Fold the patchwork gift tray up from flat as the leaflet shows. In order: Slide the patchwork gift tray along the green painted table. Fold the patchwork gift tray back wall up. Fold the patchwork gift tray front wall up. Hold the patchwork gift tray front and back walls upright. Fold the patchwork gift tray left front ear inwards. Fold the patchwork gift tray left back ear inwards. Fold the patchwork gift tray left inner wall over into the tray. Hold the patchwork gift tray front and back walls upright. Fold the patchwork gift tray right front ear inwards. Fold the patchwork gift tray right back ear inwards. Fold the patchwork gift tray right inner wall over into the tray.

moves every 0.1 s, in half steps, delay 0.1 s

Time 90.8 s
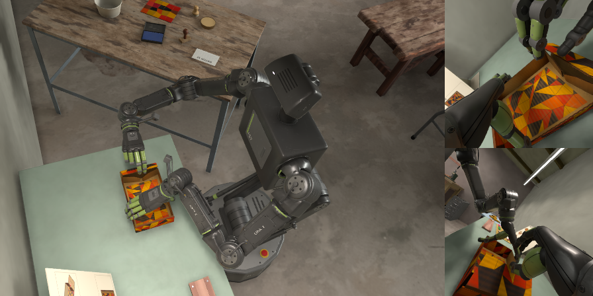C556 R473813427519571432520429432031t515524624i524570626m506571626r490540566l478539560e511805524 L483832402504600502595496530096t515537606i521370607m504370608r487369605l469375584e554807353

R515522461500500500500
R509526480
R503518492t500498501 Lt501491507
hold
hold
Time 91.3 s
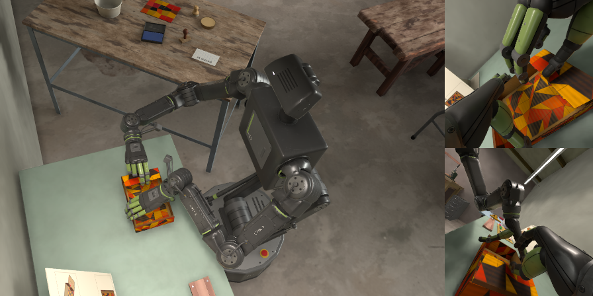C556 R476818420519571432520430432031t515524624i524570626m506571626r490540566l478539560e512808518 L483832402504600502595496530096t515537606i521370607m504370608r487369605l469375584e554807353

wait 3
Rt499498500
R498502499
hold
R499500497 Li500505504
Lt500490506
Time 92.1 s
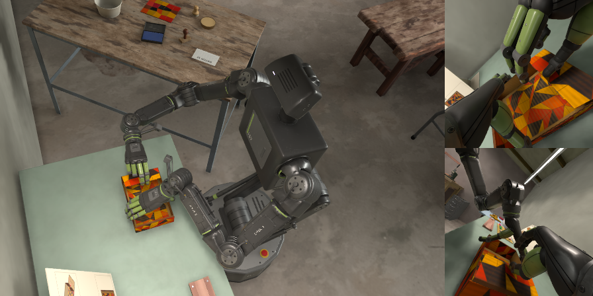C556 R475818420519571432520429432032t515523624i524570626m506571626r490540566l478539560e512808518 L483832402504600502595496530096t515537606i521370607m504370608r487369605l469375584e554807353

Lt500490507
R496486507t499498500
R490460524
R479448550e490470535 Lt500490507
R471456575e494468544 Li500506505
R463478591e500474542
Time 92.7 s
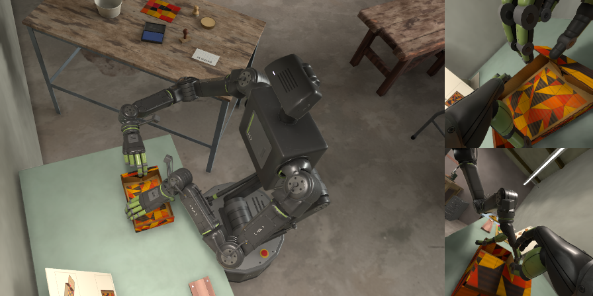C556 R472810427519571432520430432033t515522624i524570626m506571626r490540566l478539560e511805522 L483832402504600502595496530096t515537606i521370607m504370608r487369605l469375584e554807353

R464502595t500501500e505482535 Li500507505
R466528588
R469554578t501502500
R479570556
R492574529 Li501507504
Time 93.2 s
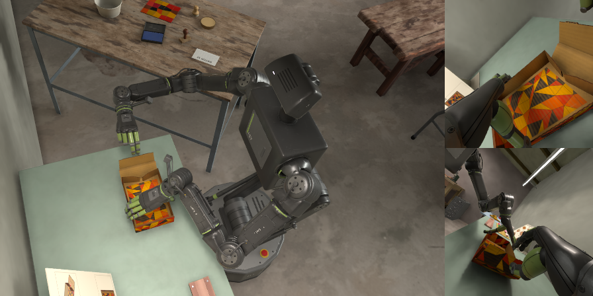C556 R463817451519571432520429432032t515523624i524570626m506571626r490540566l478539560e512801530 L483832402503600502595496530096t514537606i521370607m504370608r487369605l469375584e554807353

R507560492 Lt501490508
R518534460 Li501507504
R522510440e503512486 Lt502490508
R524496434e500508487
R522492440
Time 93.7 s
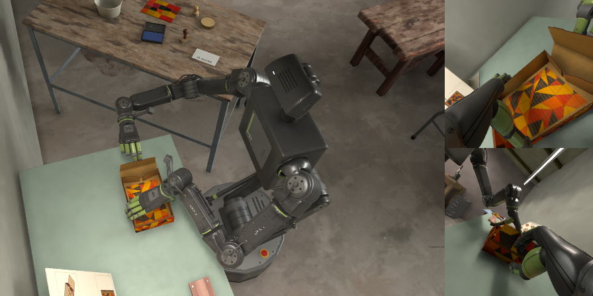C556 R466827445520571432520429432032t515523624i524570625m506571625r490540566l478539560e514806527 L483832402504600502595496530096t515536607i521370607m504370608r487369605l469375584e554807353

R520492448
R516496459506500502500 Lt500490507
R512498470513500504500i500501500
R508500477523500506500
R503500478531500508500
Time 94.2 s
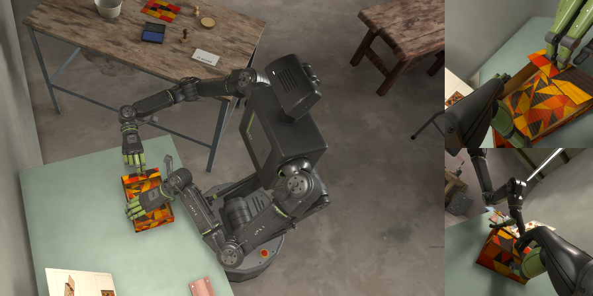C556 R471826434518576437521435428031t515523624i524570625m506570625r490540566l478539560e513807524 L483832402504600502595496530096t515536606i521370607m504370608r487369605l469375584e554807353

R501504479535500510500 Lt500490506
R501508484537500510500
R501508490529500508500
Lt501489507
R501502498504500501500
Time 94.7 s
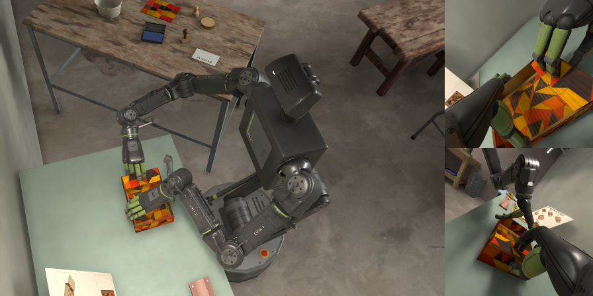C556 R471828431512591461526459412032t515523624i524570625m506570625r490540566l478539560e507800523 L483832402504600502595496530096t515537605i521371607m504370608r487369605l469375584e554807353

Lt501489508
Li500506504
hold
R501504498506500502500t500505500i500495500 Lt501488508
R501510496513500504500
R502516494520500504500t500505500i500495500
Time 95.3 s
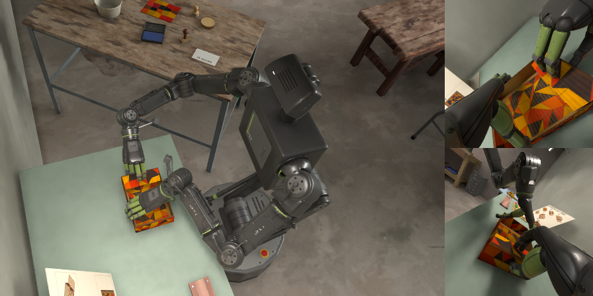C556 R471828431511592462526461412031t515524624i524570625m506571625r490540566l478539560e507800523 L483832402504600502595496530096t515537606i521371607m504370608r487369605l469375584e554807353

R501518496520500504500t500501500i500499500m500499500e485482495
R501516496517500506500t500506498i499497499m500496499r500500499l501500499e489486496
R503512499513500504500t500507498i500497499m500495499r500500498l501500498 Li500505504
R502510501508500501500
R500508500504500499500l500500498
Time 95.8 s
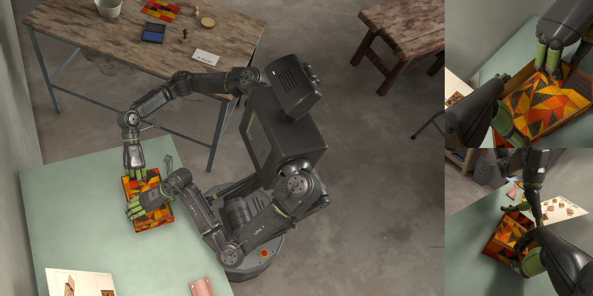C556 R471832431506597477527476407021t515530624i523565625m506568625r490540565l479539559e504796522 L483832402504600502595496530096t515537605i521370607m504370608r487369605l469375584e554807353

R500508500t501505499i500497499r500500499
R502508501t501505499i499496499m500497499r500501499
R501508503t501506499r500501498 Lt502488508
Rt501506499i499496500m500497499l500501499
R502508501t501506499i500495500m500496499
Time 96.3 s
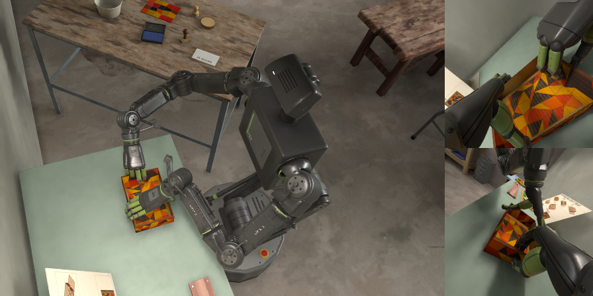C556 R470833432506597479527478406016t515534623i523563624m506566624r490541563l479539557e504796522 L483832402504600502595496530096t515537605i521370607m504370608r487369605l469375584e554807353

R502508501t501507498i500494499m500495498 Li501507504
Rt501508498i499494498m500495498r500500499l501500499
Rt501509497i499494498m500495498
R503506499t501509498
Rt502510497i500495499m500496499r500500499
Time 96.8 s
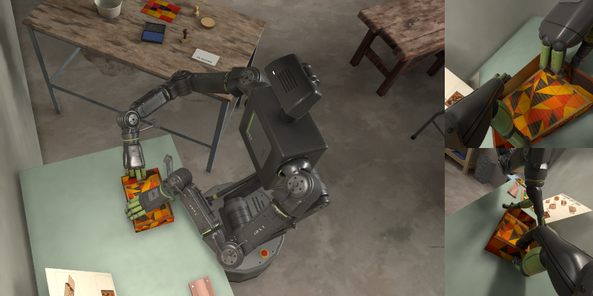C556 R470833433506598479527478406008t515537622i523559624m506562623r490541561l479540556e504796522 L483832402504600502595496530096t515537605i521371607m504370608r487369605l469375584e554807353

Rt502510497i499495499m500496499l500500499 Li500505504
Rt502511496i499494498m500495498
Rt502512496i499493498m499495498 Li500505505
Rt502513496
Rt502514495i499493498m499495498r500501499
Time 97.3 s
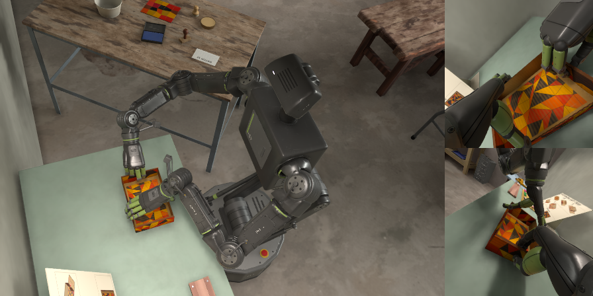C556 R470833433506598479527478406003t515540622i523556624m506559623r490541560l479540555e504796522 L483832402504600502595496530096t515537605i521370607m504370608r487369605l469375584e554807353

R503500497t502516494i499492497m500494498
R501496496t502517493i499491496m500493497l500501499
R501494496t503518493i499490496m500492497 Li501507504
Rt503519492m500491496r500500499
Rt503520491i498489496 Li501507504
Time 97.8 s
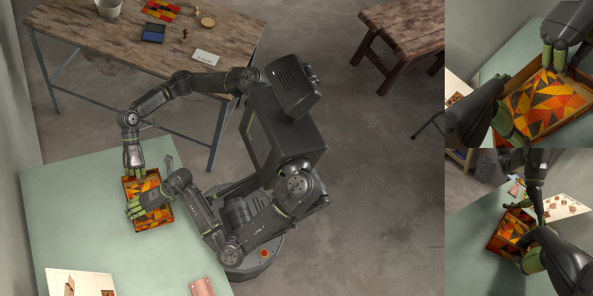C556 R470833433506598479527478406001t515540622i523556624m506558623r490542560l478541554e504796523 L483832402503600502595496530096t515537605i521370607m504370608r487369605l469375584e554807353

Rt503522491i498488496m500490496l500500499
Rt503523490i497488495m499490495 Lt501487509
Rt503525489i497487495m499489495r499500499
R503496497t503526488i497486494m499488494
Rt504527487i498485493
Rt504527486i498484493m499487493r500501499 Li500506504
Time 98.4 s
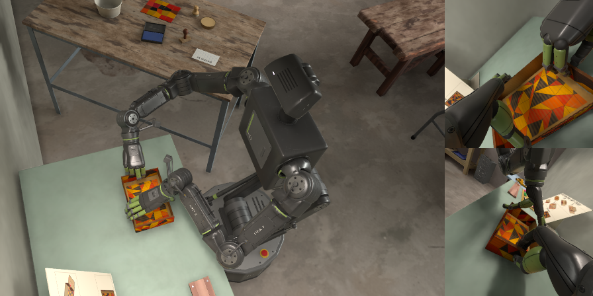C556 R470833434506598479527478406001t515541623i522556624m506558624r490542558l478541553e504796523 L483832402504600502595496530096t515537606i521370607m504370608r487369605l469375584e554807353

R502502494t504528485m498486493l501500499
R504510495
R504516495t504530484r500500499
R501522496t505531483i496484492m501486492
R501528496
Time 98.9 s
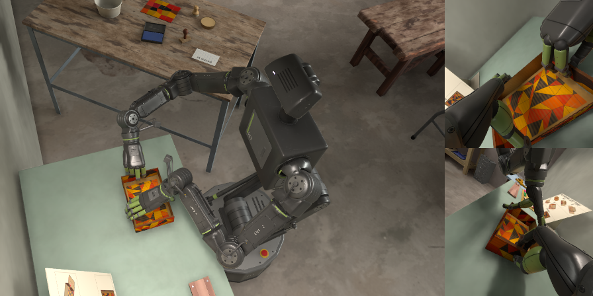C556 R470833433506597478527478406000t515541622i524555624m504557623r490542557l479541552e504796523 L483832402504600502595496530096t515537606i521370607m504370608r487369605l469375584e554807353

R502532494t506534480i496483492m501485492l500501499 Lt502488508
R504534495
R504536495t505534479i497481491m497484491r500501499
R504536495
Lt503488508
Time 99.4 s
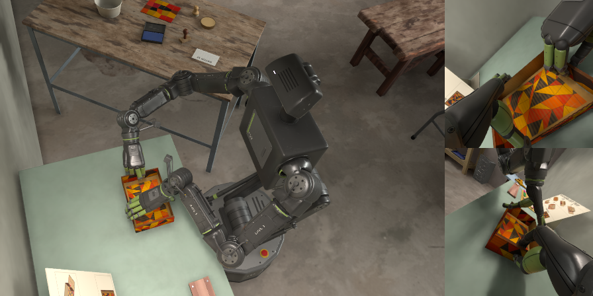C556 R470834434506597477527477407000t515542622i521556624m507558623r490543557l478542551e505797522 L483832402504600502595496530096t515536606i521370607m504370608r487369605l469375584e554807353

Lt503488508i500508505
hold
Rt508532482i501482492m505485493
R497536495t507525488i502486494m505488495r500500499 Li501508505
Rt505518493i503489496m504491497
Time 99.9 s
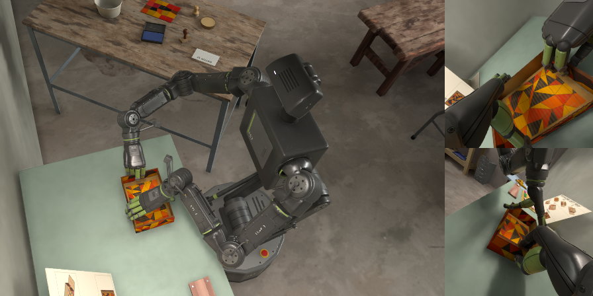C556 R470834433506597477528477407000t513543621i518556624m504558623r490543556l478542551e505797522 L483832401504600502595496531096t515536606i521370606m504370608r487369605l469375584e554807353

R502538494t504514495i502491497m501493498 Lt502488508
R504540495t502512497i500492498m500494498
R506540496t502510497i499493498
R506540496t501508498i499493498m499495498 Li501508506
Rt501506498i499493497
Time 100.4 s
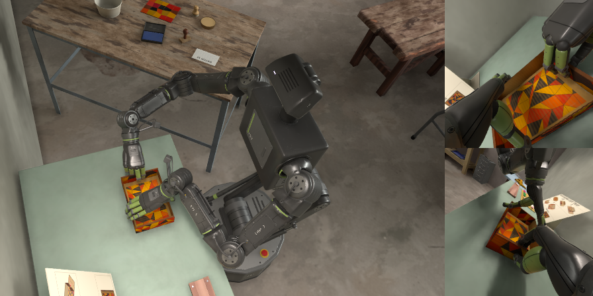C556 R469834433505597477527476407001t515543621i524558625m507560624r490543556l478542551e505797522 L483832401504600502595496531096t515536606i521370606m504370608r487369605l469375584e554807353

Rt501505499i499494498
Rm500495499 Lt502489508
Rt501504500 Li502509506
Rt501504499i499495498m500496499
R504532495t501501500i499497499m500498499
Rt501499501i499498500m500499500r500500501
R506534496t501498501r500500502l500499501
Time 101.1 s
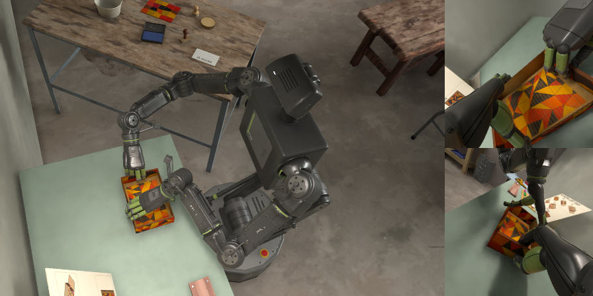C556 R470836433505597477527476407002t515542622i524557625m506560624r490543555l478542551e505798522 L483832401503600502595496531096t515536606i521370607m504370608r487369605l469375584e554807353

R505536497t501498502i500499500m500500501r500499503l500499502
R505536497r500499504l501499503
R505536497t500499501r500499505l501499503
Rr500500506l501499503
Rl500499503 Lt501489507
